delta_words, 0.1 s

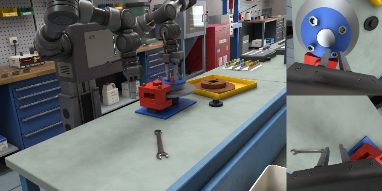R -65 317 1087, 0 100 0, -22 0 98, 32. L 112 305 1291, 0 100 0, 80 0 -61, 28. Base. Camera 459, -2 29 96, 100 7 0

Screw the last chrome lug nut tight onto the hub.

R right 0 L right 0 ccw 26 B500500500
